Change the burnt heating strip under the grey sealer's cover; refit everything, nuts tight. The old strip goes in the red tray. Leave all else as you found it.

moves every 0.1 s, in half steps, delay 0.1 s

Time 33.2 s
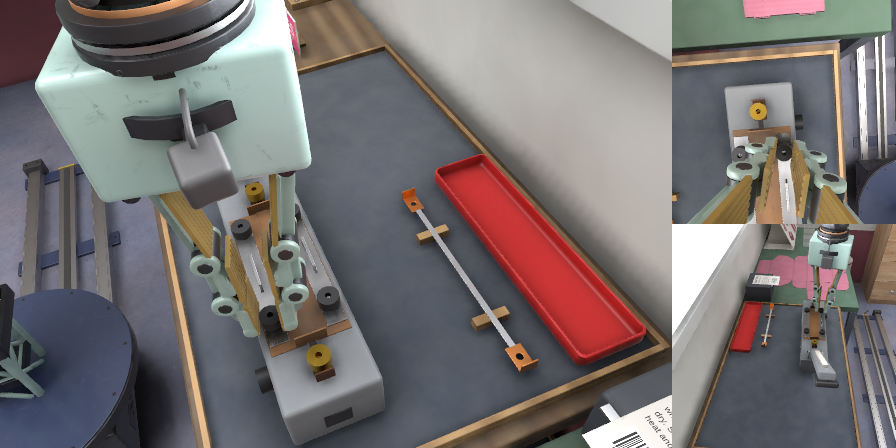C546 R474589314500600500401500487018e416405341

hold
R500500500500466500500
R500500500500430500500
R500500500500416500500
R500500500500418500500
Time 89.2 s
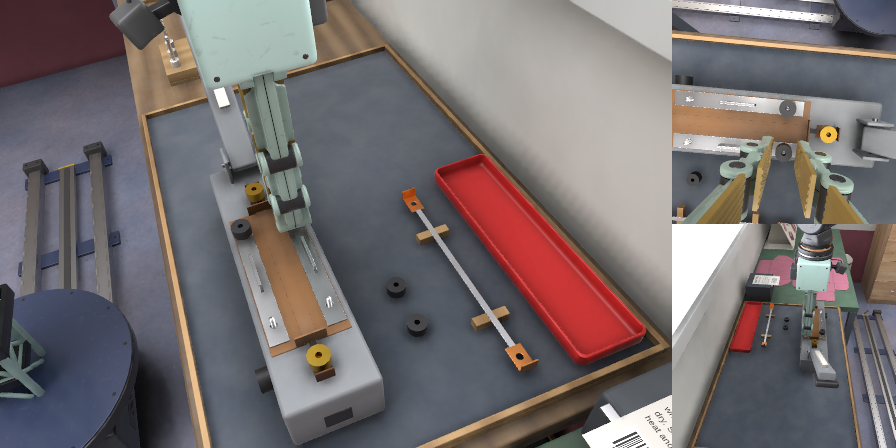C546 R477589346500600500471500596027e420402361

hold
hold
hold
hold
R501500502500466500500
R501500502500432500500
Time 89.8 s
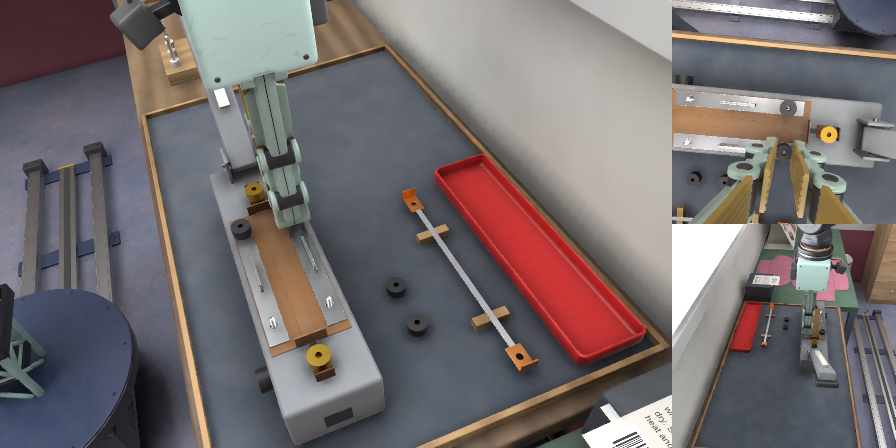C546 R477589346500600500468500595018e420402360

R500500500499418498500
R500500500500418500500
R501500502500418500500
R501500502500418500500
R501500502500418500500
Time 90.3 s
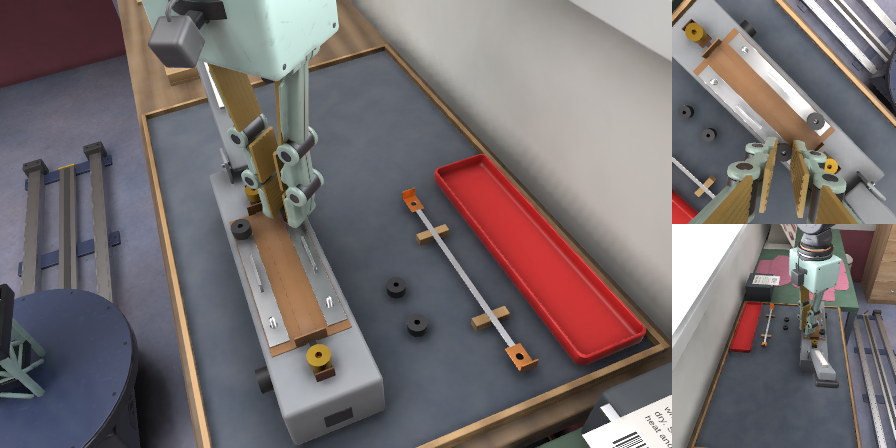C546 R477589346500600500412500548018e420402361

R500500500500418500500
R500500500500420500500
R499500503500420500500
R499500503500418500500
R499500503500418500500
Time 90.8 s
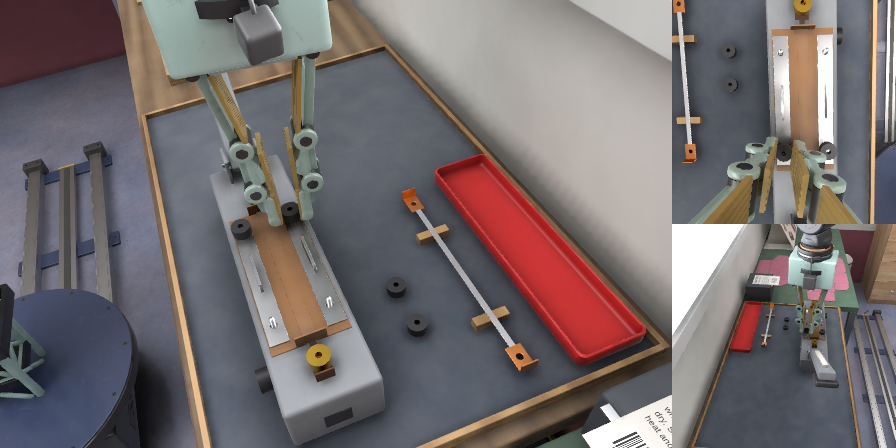C546 R477589346500600500403500475018e420402361

R498500501500418500500
R498500501500418500500
R498500501500418500500
R498500501500420500500
R498500501500420500500
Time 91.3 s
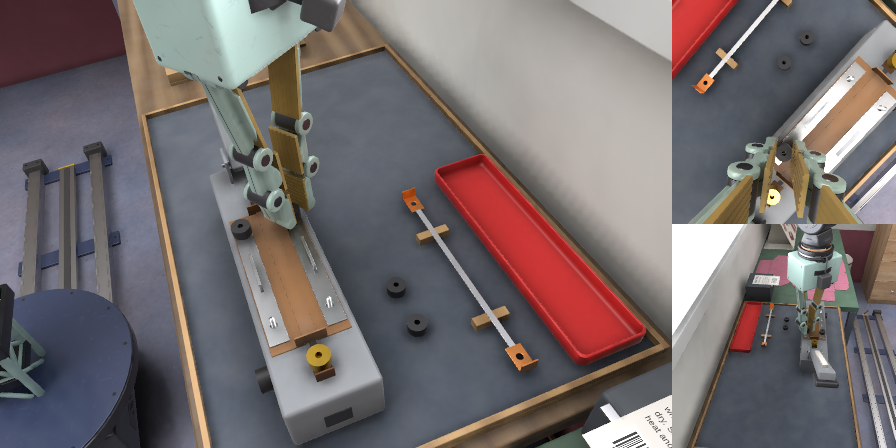C546 R477589346501600500447500415018e420402361

R498500501498418501500
R498500501498418501500
R498500501500418500500
R498500501500420500500
R498500501498418501500
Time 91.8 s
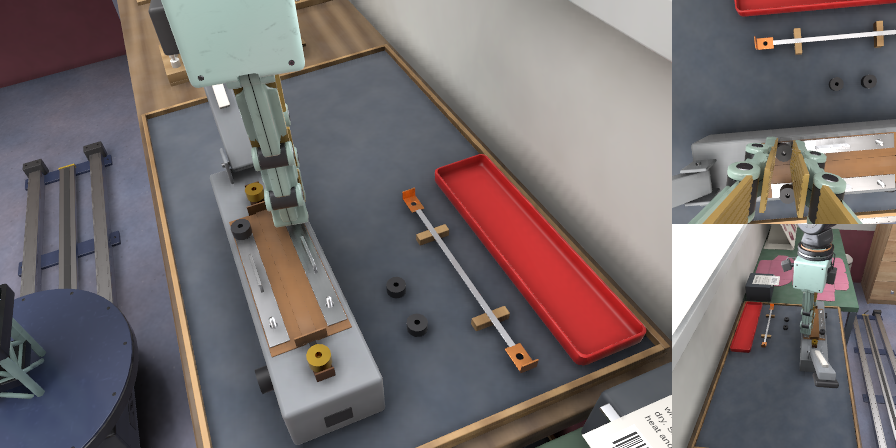C546 R477589346501600500520500402018e420402361

R498500501498418501500
R498500501500418500500
R500500500500420500500
R500500500500420500500
R500500500500418500500
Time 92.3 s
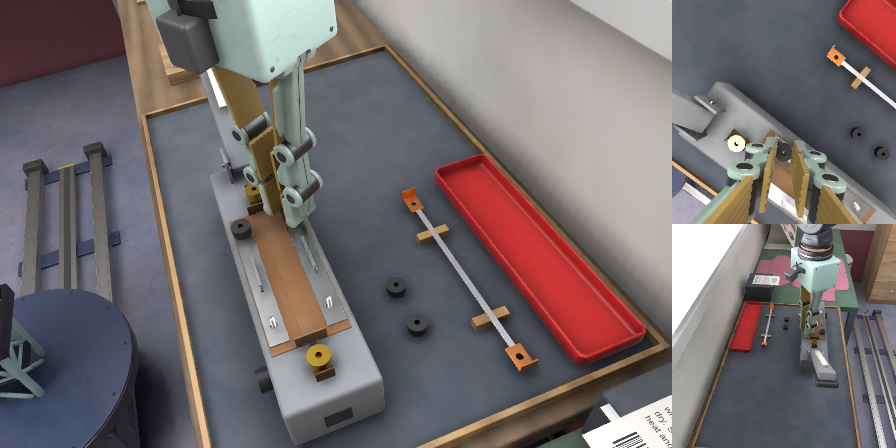C546 R477589346500600500581500442018e420402361

R500500500500418500500
R500500500500418500500
R500500500500418500500
R500500500498418501500
R500500500500420500500
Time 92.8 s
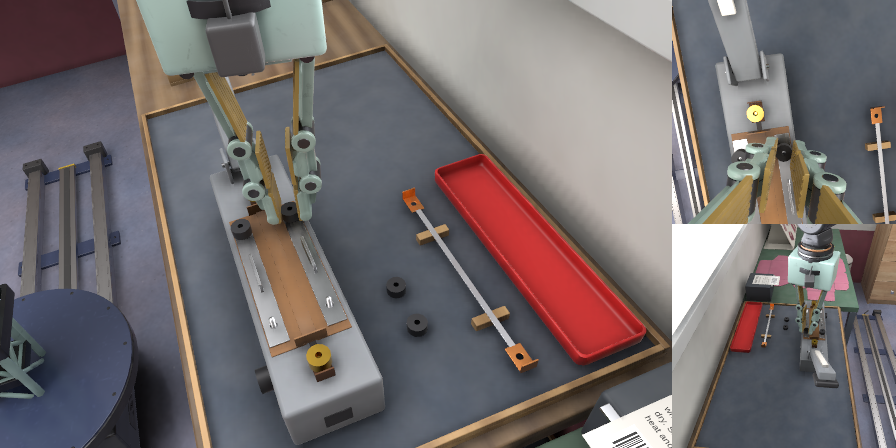C546 R477589346500600500600500506018e420402361

R500500500500420500500
R500500500500418500500
R500500500500418500500
R500500500500420500510
R500500500500440500500
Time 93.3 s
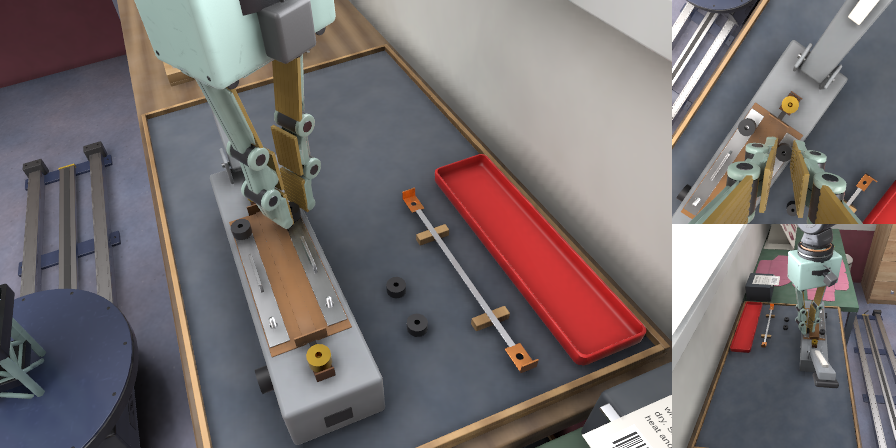C546 R477589346500600500569500573018e420402361

R500500500500472500500
hold
hold
R500500500500522500500
R500500500500554500500
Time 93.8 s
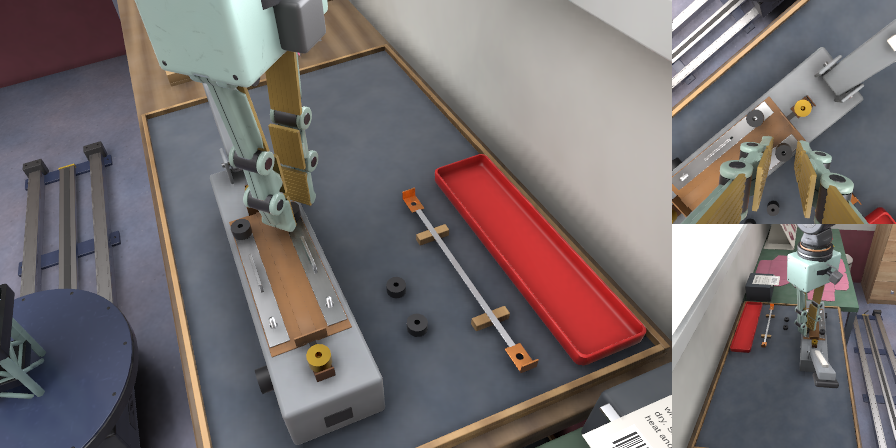C546 R477589346500600500548500588028e420402361

R500500500500574500500
R500500500500582500500
R500500500500582500500
R500500500500582500500
R500500500500582500500
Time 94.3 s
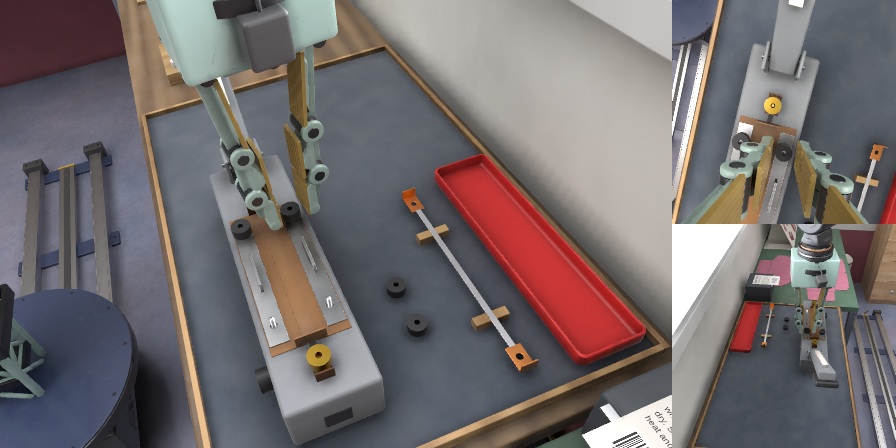C546 R477589346500600500593500537028e420402361

R500500500498580501500
R500500500498580501500
R500500500500582500500
R500500500500582500500
R500500500500582500500
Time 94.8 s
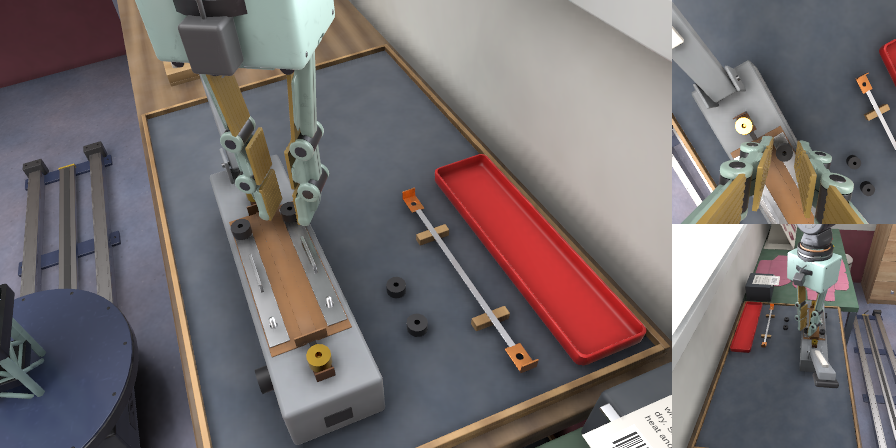C546 R477589346500600500593500464028e420402361

R501500502500582500500
R500500500500580500500
R500500500500580500500
R500500500500582500500
R500500500500582500500
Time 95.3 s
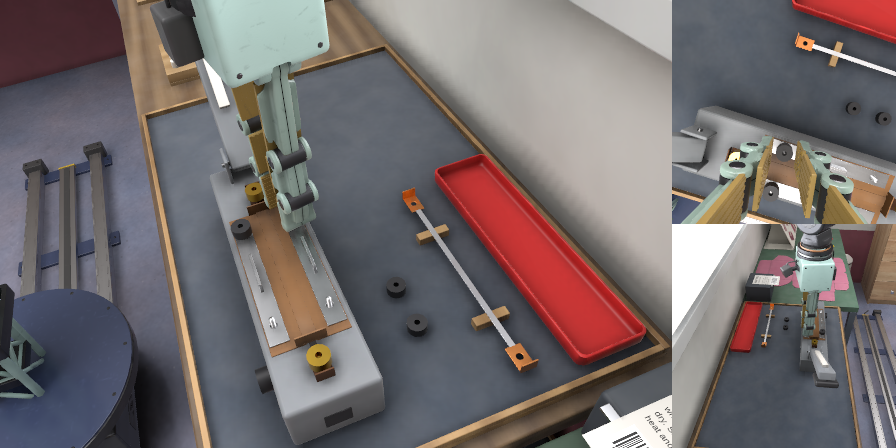C546 R477589346500600500543500410028e420402361

R500500500500582500500
R500500500500582500500
R500500500500580500500
R500500500500580500500
R500500500500582500500
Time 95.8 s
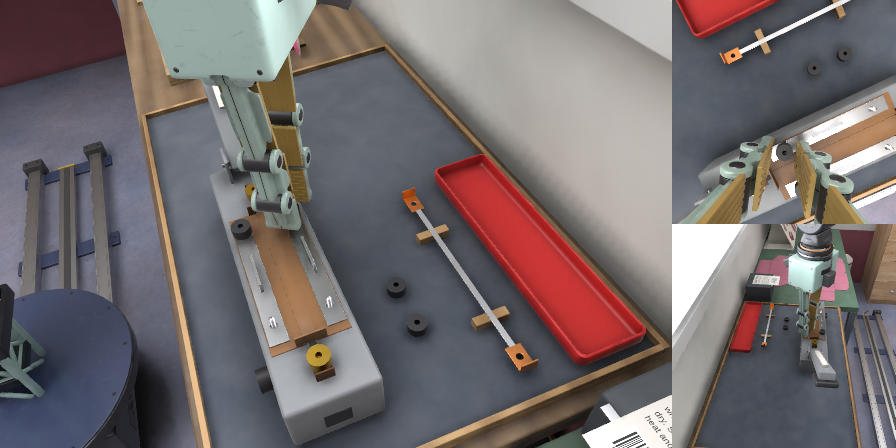C546 R477589346500600500470500405028e420402361

R500500500500582500500
R500500500500582500500
R500500500500580500500
R500500500500580500500
R500500500500582500500
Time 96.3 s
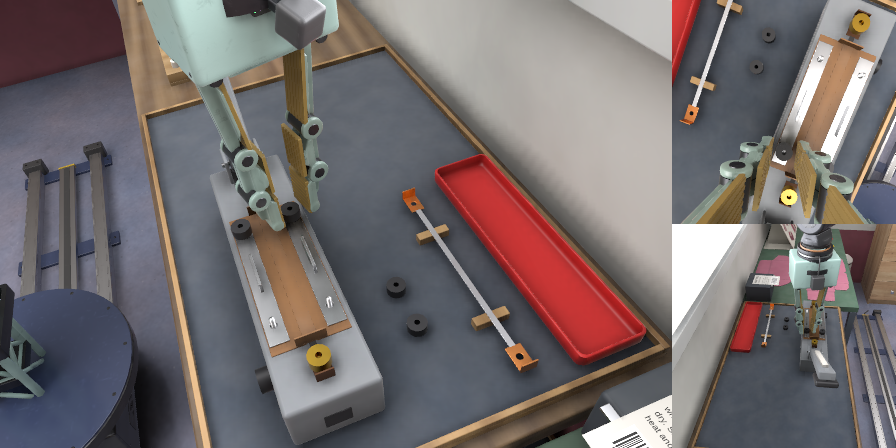C546 R477589346500600500413500452028e420402361

R500500500500582500500
R500500500500582500500
R500500500500580500500
R500500500500580500500
R500500500500582500500
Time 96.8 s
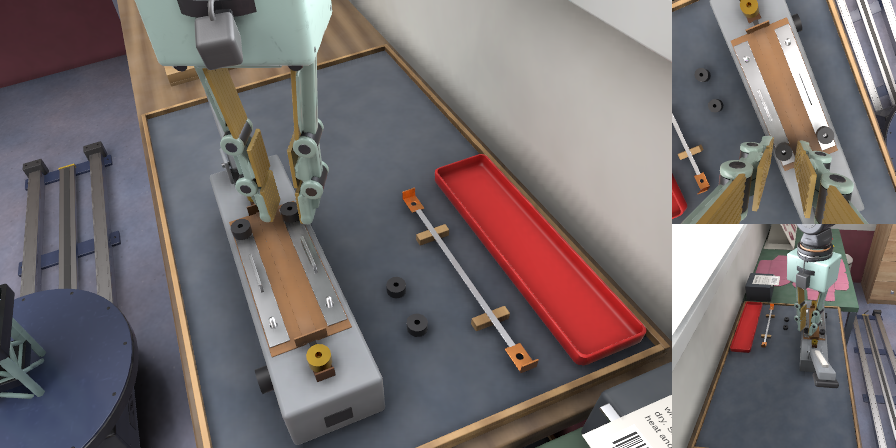C546 R477589346500600500403500525028e420402361

R500500500500582500500
R500500500500580500500
R500500500500580500500
R500500500500582500500
R500500500500572500500
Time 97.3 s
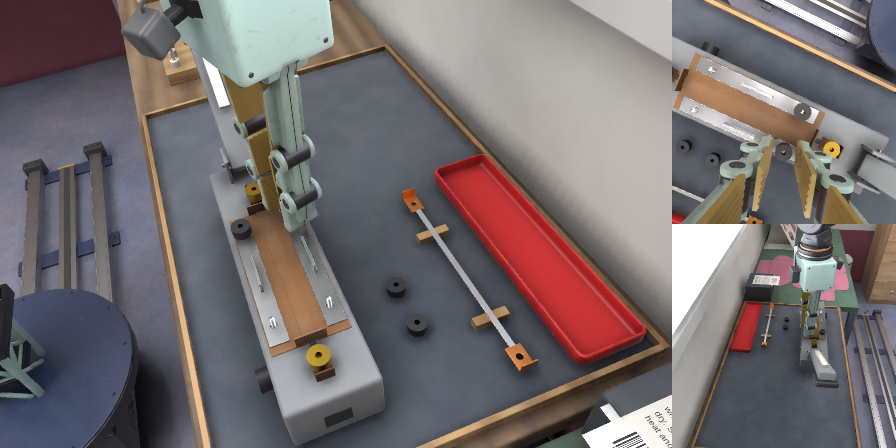C546 R477589346500600500446500584028e420402361

R500500500500542500500
hold
hold
R500500500500498500472
hold
hold
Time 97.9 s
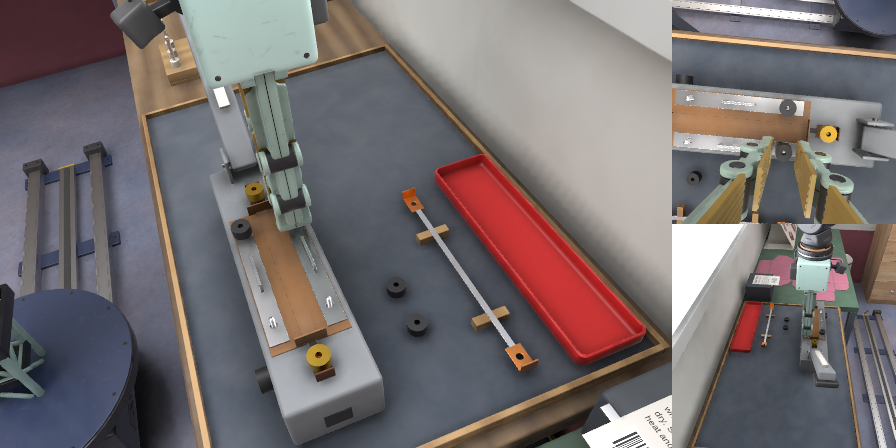C546 R477589346500600500470500595028e420402361

hold
hold
hold
hold
hold
R500500500500466500500
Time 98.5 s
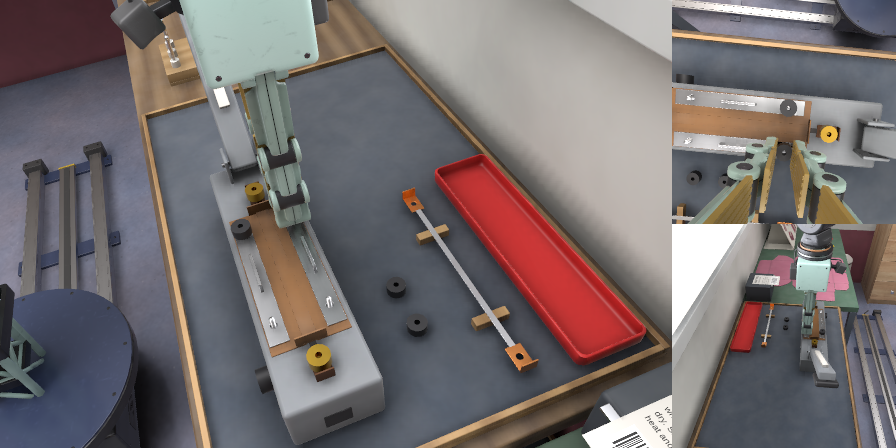C546 R477589346500600500470500595018e420402361

R500500500500434500500
R500500500500420500500
R500500500500418500500
R500500500500418500500
R500500500500418500500
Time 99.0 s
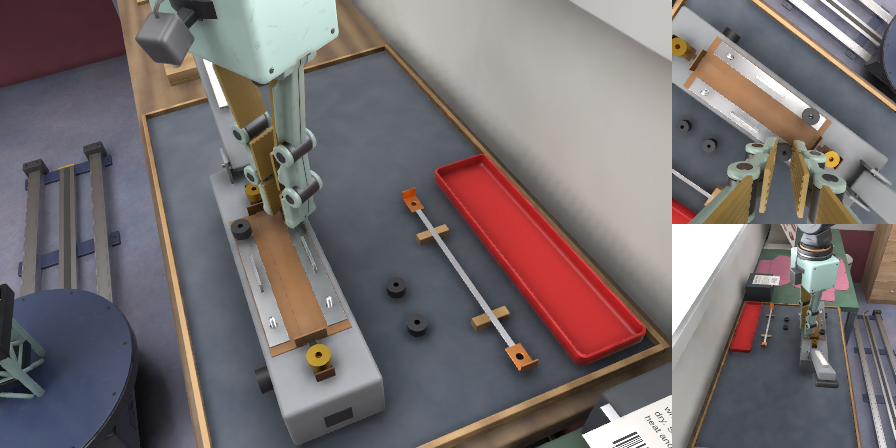C546 R477589346500600500420500560018e420402361

R500500500500418500500
R500500500500420500500
R500500500500420500500
R500500500500418500500
R500500500500418500500
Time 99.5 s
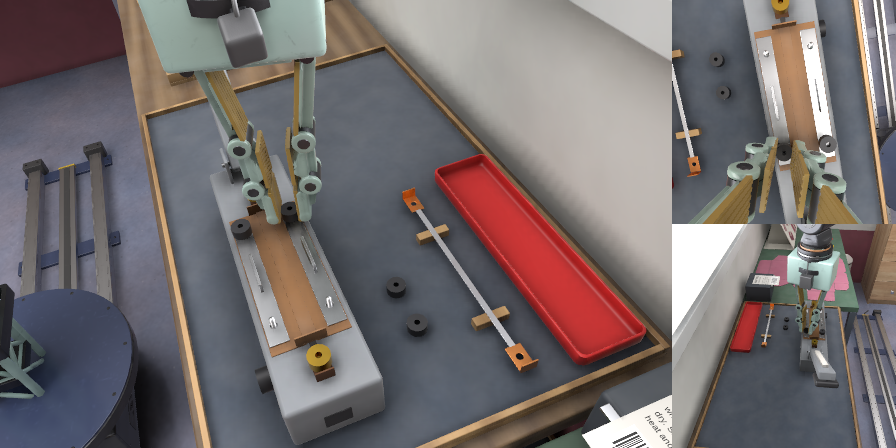C546 R477589346500600500401500490018e420402361

R500500500500418500500
R500500500500418500500
R500500500500420500500
R500500500500420500500
R500500500500418500500
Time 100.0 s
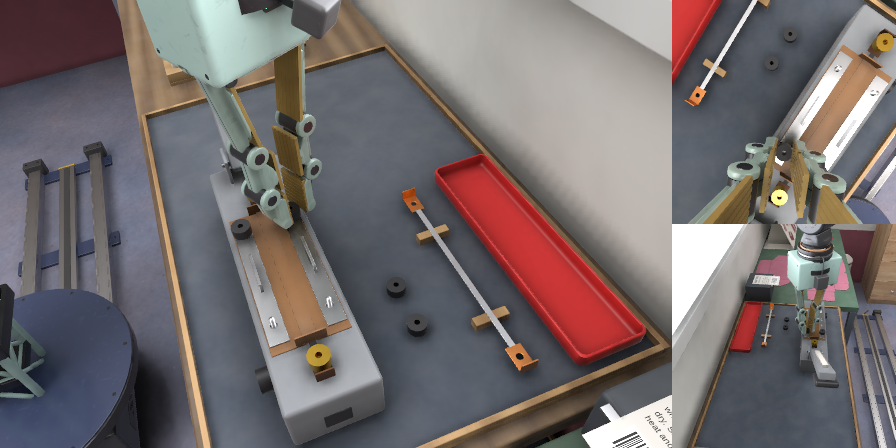C546 R477589346500600500435500424018e420402361

R500500500500418500500
R500500500500418500500
R500500500500418500500
R500500500500418500500
R500500500500420500500
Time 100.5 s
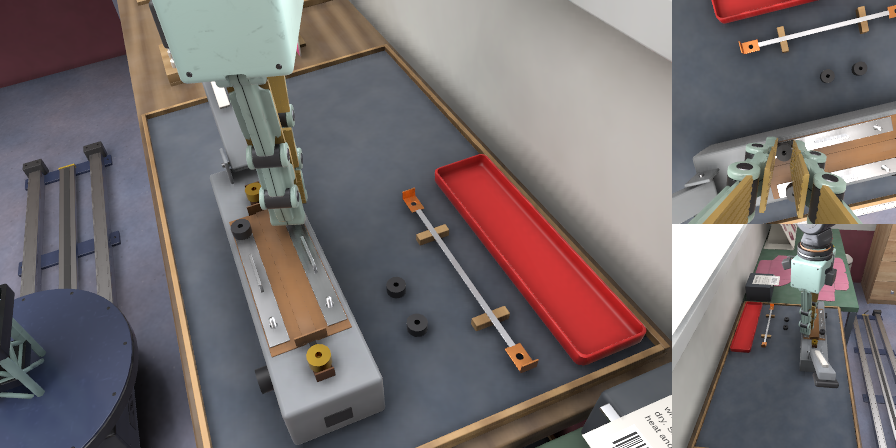C546 R477589346500600500505500400018e420402361

R500500500500420500500
R500500500500418500500
R500500500500418500500
R500500500500418500500
R500500500500418500500
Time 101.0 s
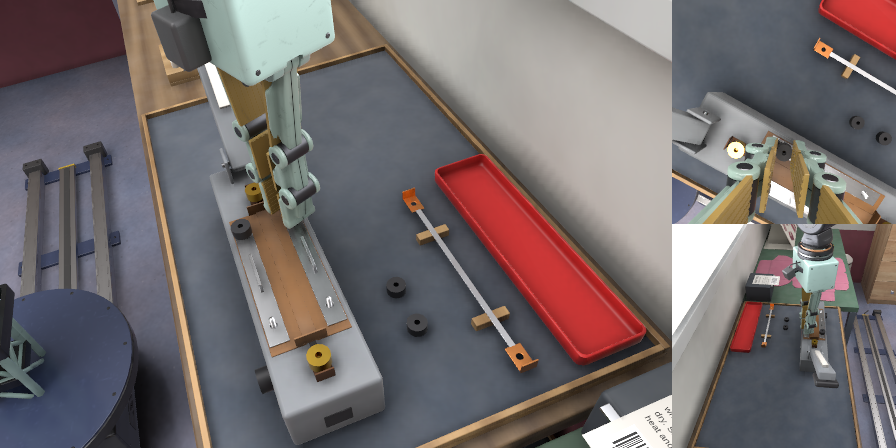C546 R477589346500600500572500430018e420402361

R500500500500420500500
R500500500500418500500
R500500500500418500500
R500500500500418500500
R500500500500420500500
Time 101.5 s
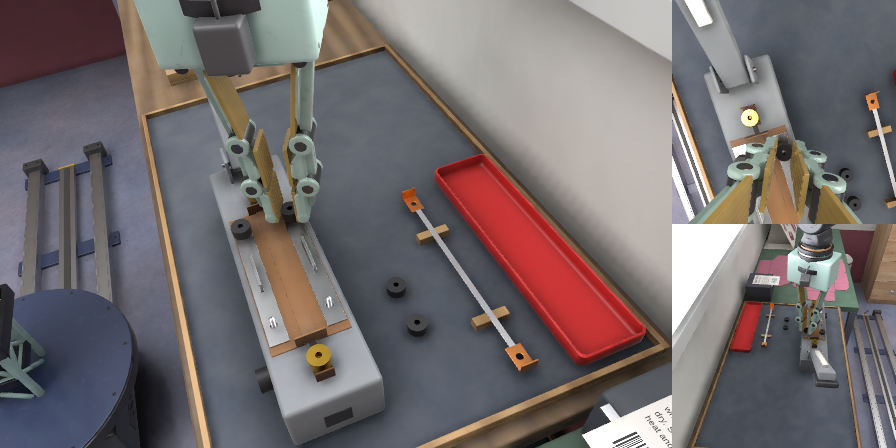C546 R477589346500600500600500499018e420402361

R500500500500418500500
R500500500500418500500
R500500500500418500500
R500500500500420500500
R500500500500420500510
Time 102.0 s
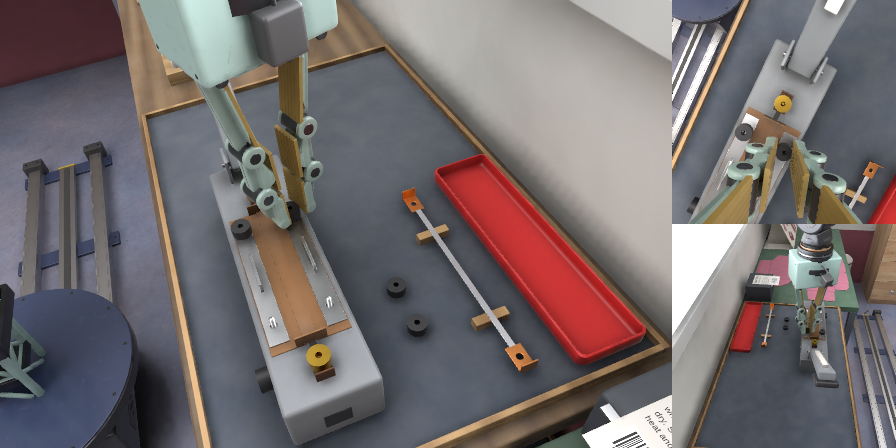C546 R477589346500600500574500568018e420402361

R498500501500440500500
R498500501500472500500
hold
hold
R502500499500522500500
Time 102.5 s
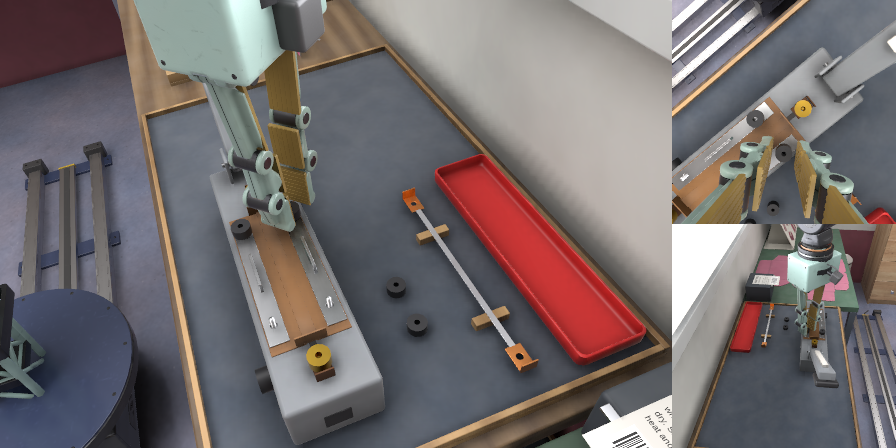C546 R477589346500600500546500589028e420402361

R502500499500554500500
R500500500500574500500
R498500501500580500500
R500500500500582500500
R500500500500582500500
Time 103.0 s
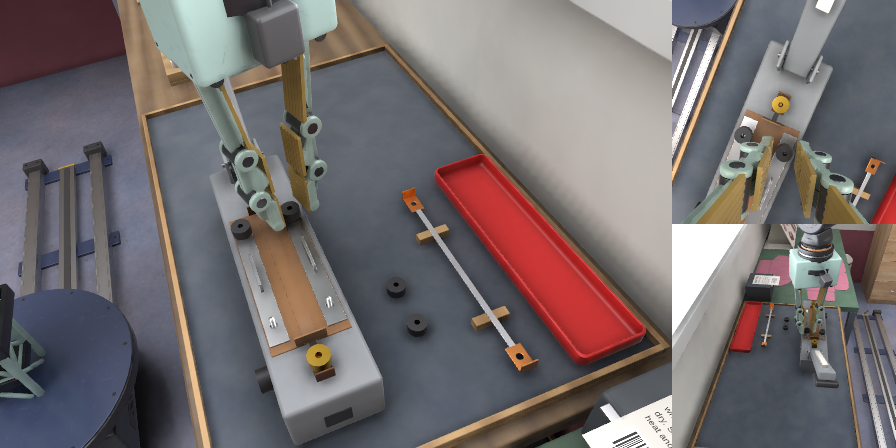C546 R477589346500600500582500558028e420402361

R500500500500582500500
R500500500500582500500
R500500500500582500500
R500500500500582500500
R500500500500582500500
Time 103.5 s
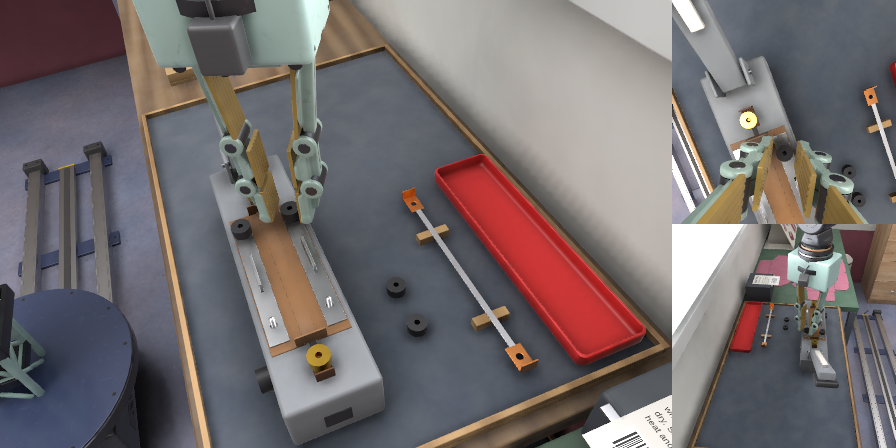C546 R477589346500600500598500478028e420402361

R501500502500580500500
R500500500500580500500
R500500500500582500500
R502500499500582500500
R500500500500582500500
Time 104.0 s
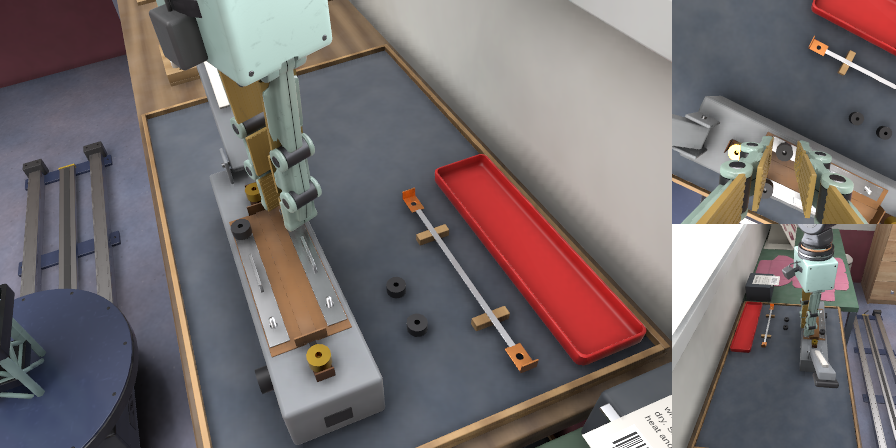C546 R477589346500600500556500417028e420402361

R500500500500582500500
R500500500500580500500
R500500500500580500500
R500500500500582500500
R500498500500582500500
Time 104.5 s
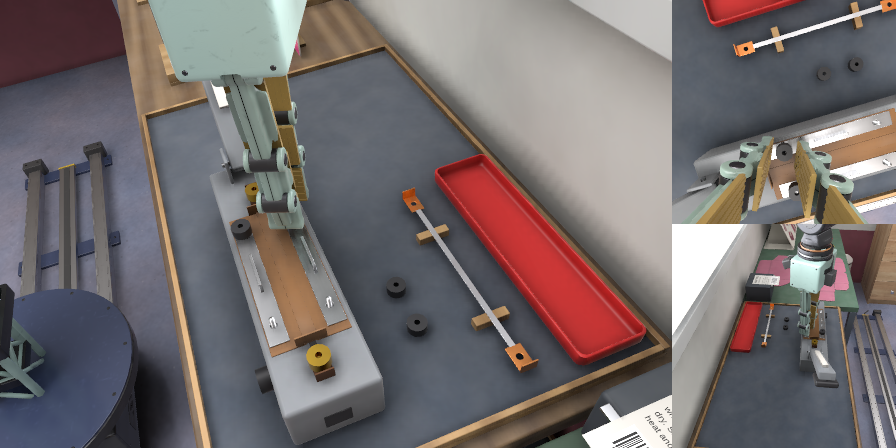C546 R477589346500600500492500400028e420402361

R500500500500580500500
R500500500500580500500
R500500500500582500500
R500500500502582499500
R500500500502580499500
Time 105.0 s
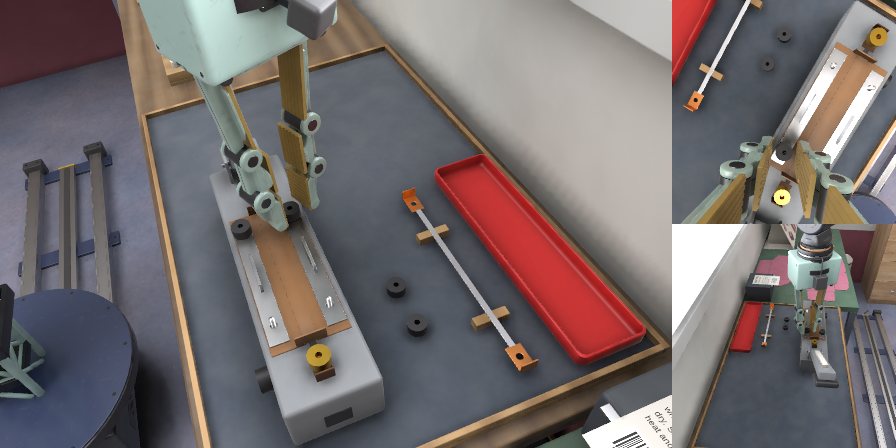C546 R477589346500600500421500439028e420402361

R500500500500560500500
R500500500500528500500
R500500500
R500500500500500500472
hold
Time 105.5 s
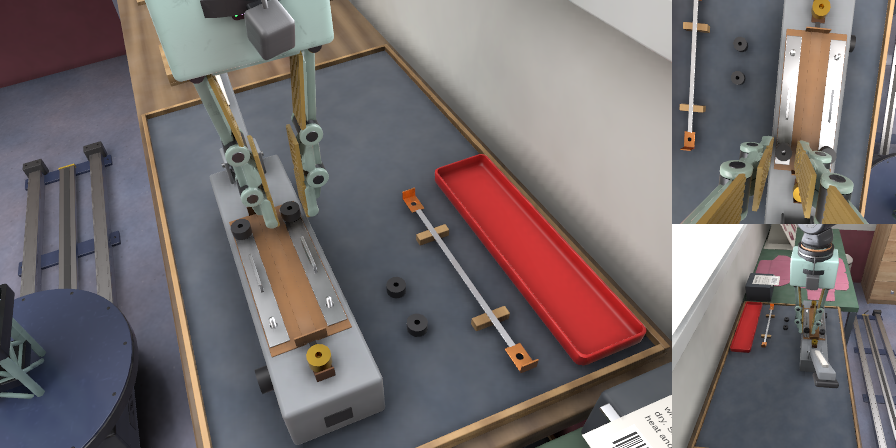C546 R477589346500600500404500470028e420402361

hold
hold
hold
hold
R500500500500466500500
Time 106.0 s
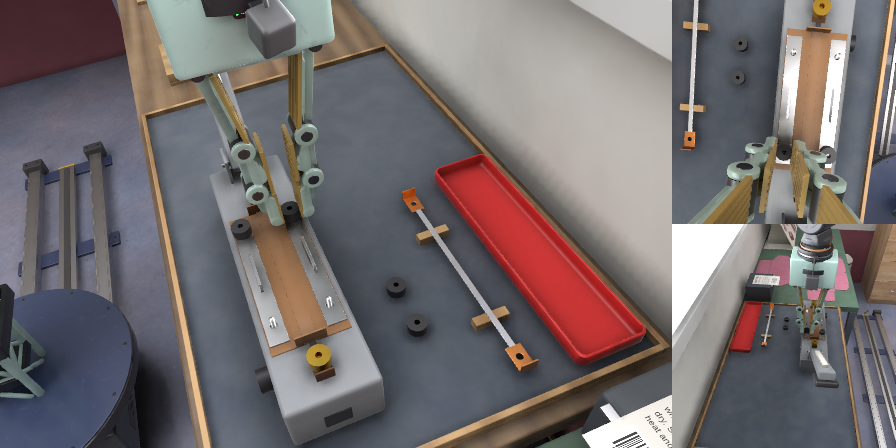C546 R477589346500600500404500470018e420402361

R500500500500430500500
R500500500500416500500
R500500500500418500500
R500500500500418500500
R500500500500416500500
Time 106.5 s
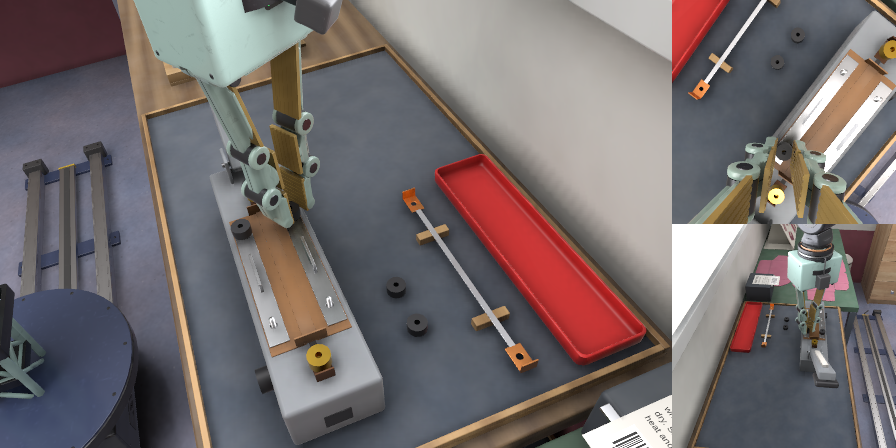C546 R477589346500600500440500420018e420402361

R500500500500416500500
R500500500500416500500
R500500500500416500500
R500500500500418500500
R501500502500418500500
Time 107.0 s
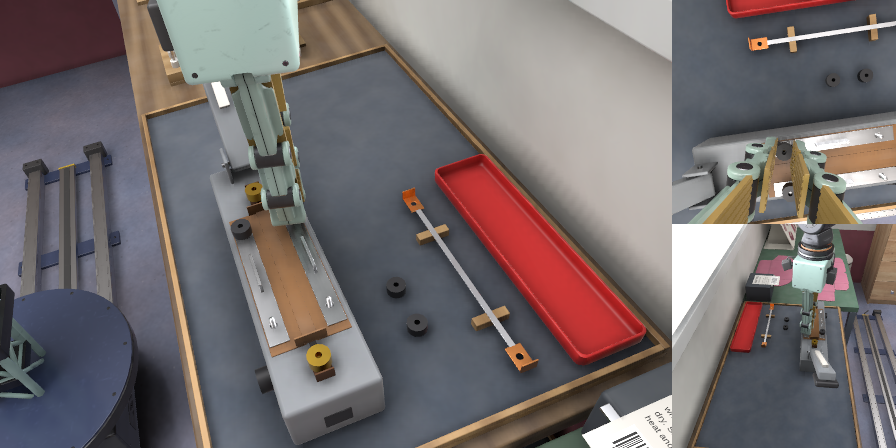C546 R477589346500600500514500401018e420402361

R501500502500416500500
R501500502500416500500
R501500502500416500500
R501500502500416500500
R501500502500418500500
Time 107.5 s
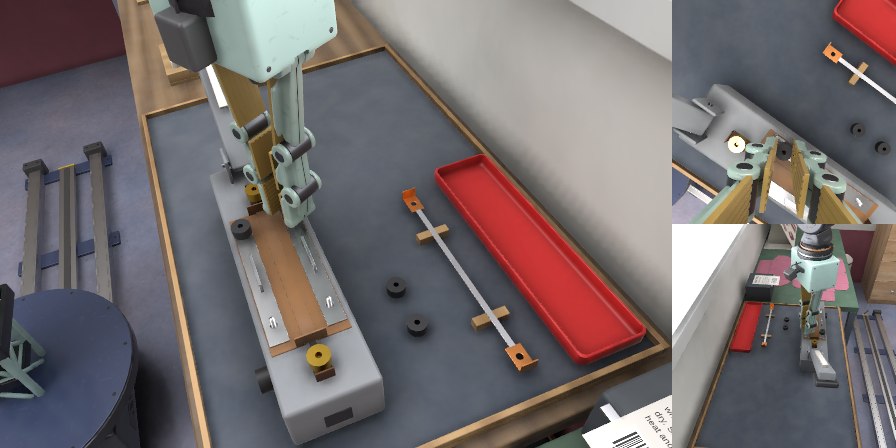C546 R477589346500600500579500439018e420402361

R500500500500418500500
R500500500502416499500
R500500500502416499500
R498500501500416500500
R499500503500416500500
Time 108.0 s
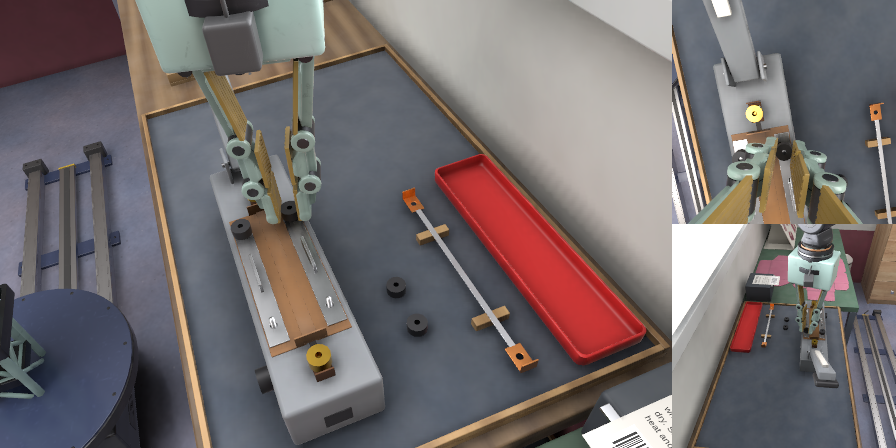C546 R477589346500600500599500511018e420402361

R501500502500418500500
R500500500501418502500
R500500500501438502500
R498498501500470500500
R498496501
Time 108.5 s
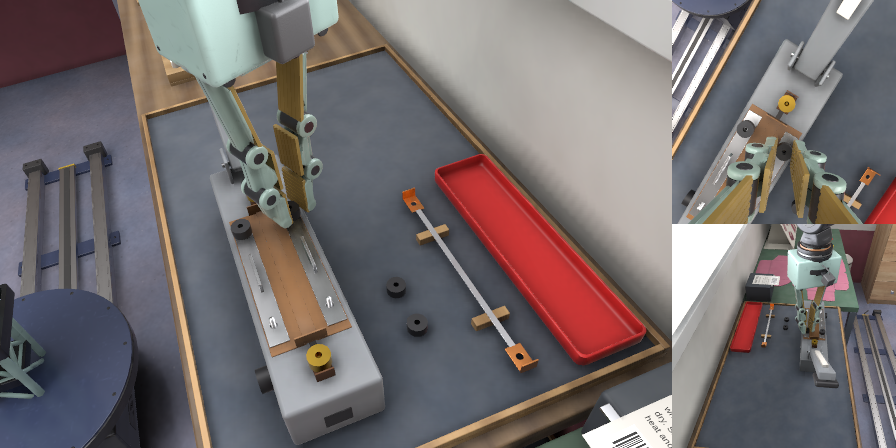C546 R477588346500600500572500570018e420402361

hold
hold
hold
hold
R500488500
R500478500500504500500
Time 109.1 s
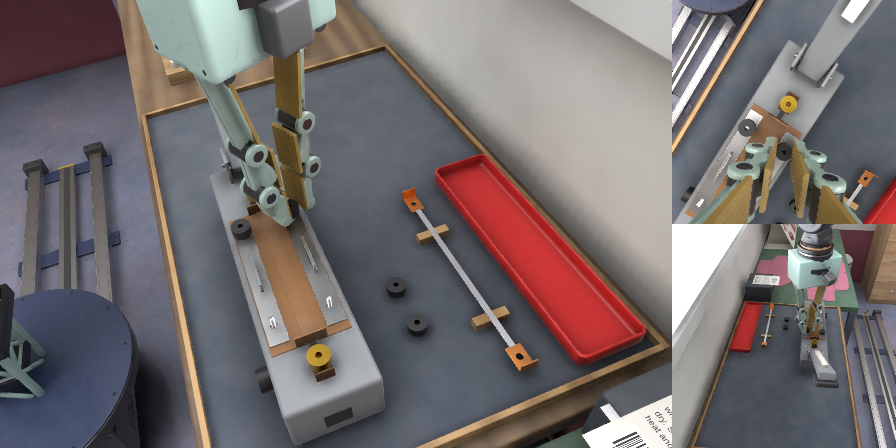C546 R477588346500600500571500570018e419401361

R503474501500522500500
R509482499500540500500
R523490500501558502500
R537496499500570500500
R543502497500578500500
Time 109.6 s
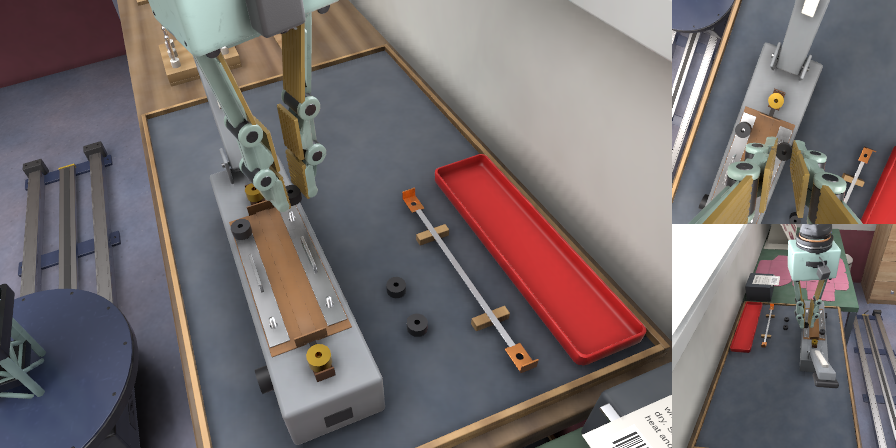C546 R479583346500600500587500549018e417399362

R543502497500578500500
R543500497499578498500
R542500500499578498500
R538504501499580498500
R532512499499580498500
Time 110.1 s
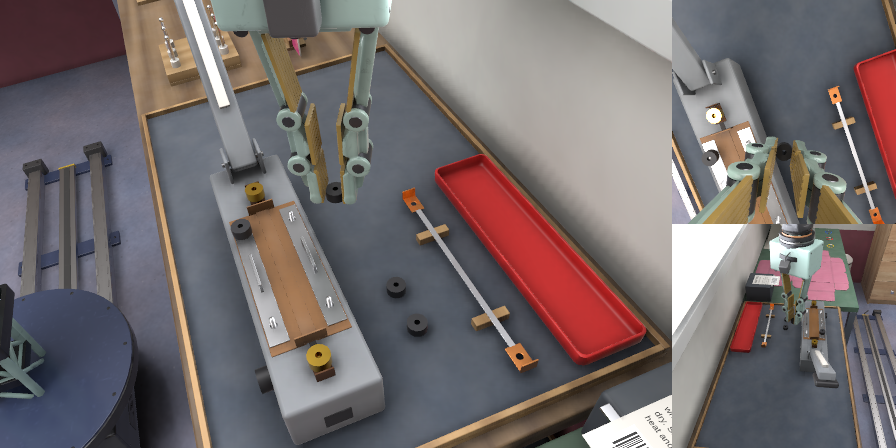C546 R490583345499600500598501479018e422404362

R528518500501580497500
R522522498500578496500
R515530498499578498500
R507534500499578498500
R503540501499578498500
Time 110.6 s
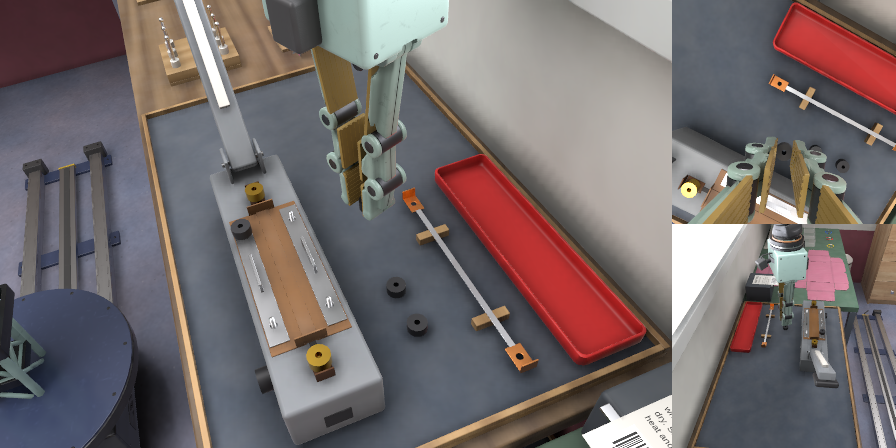C546 R497588345499600500558500419018e428410361

R500542500499578498500
R500544500500580500500
R498542501500578500500
R500538500499570498500
R500534500499558498500
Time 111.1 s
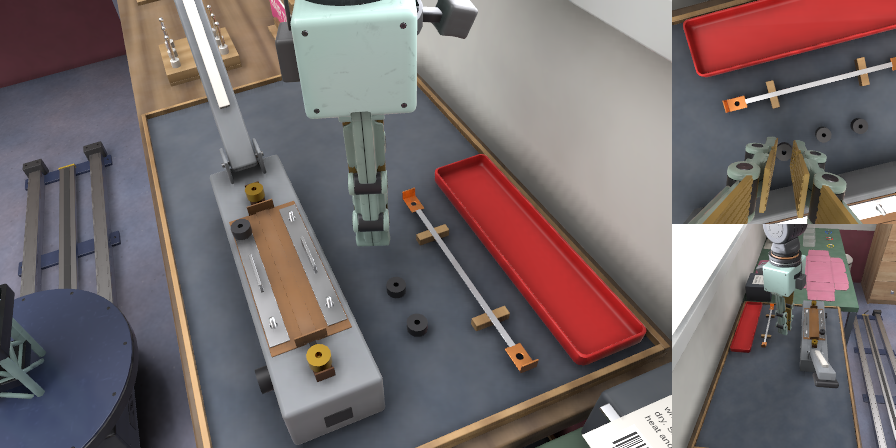C546 R497599345499600500489500401018e433417360

R500524500500536500500
R500518500502516499500
R500512500
hold
hold
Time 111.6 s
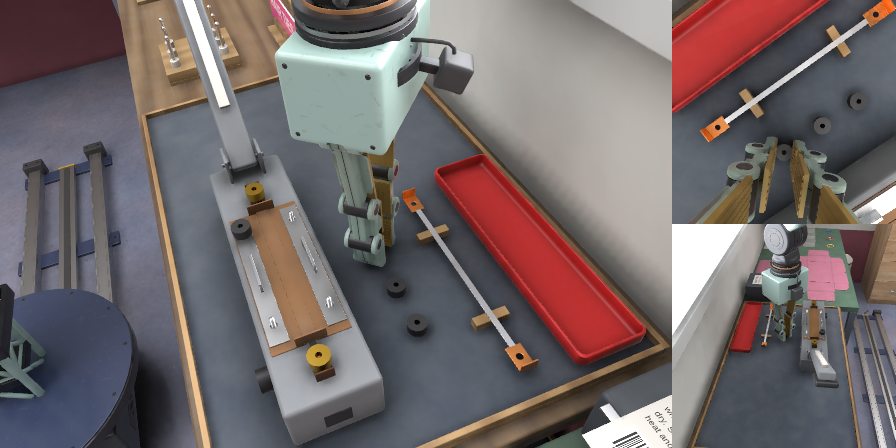C546 R497605345500600500460500408018e436421359

R500500500498500501510
R500500500498500501509
hold
hold
hold
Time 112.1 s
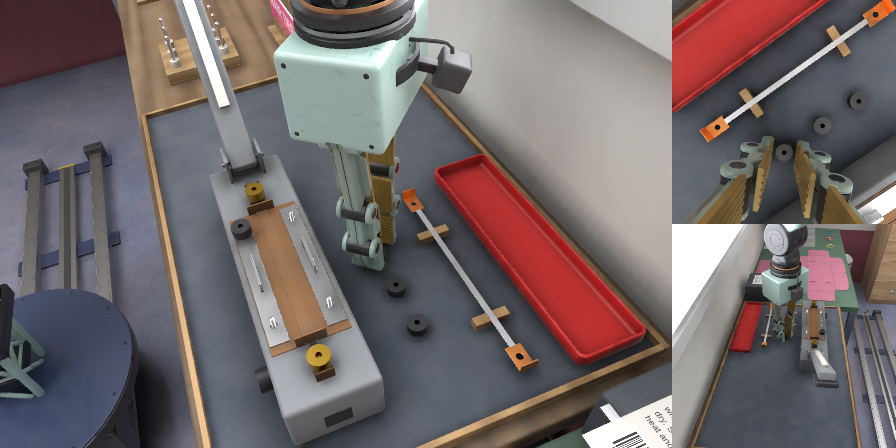C546 R497606345500600500460500408027e436421360

hold
R500486500
R500474500500502500500
R500466500500518500500
R500468500500536500500
R500462500500558500500
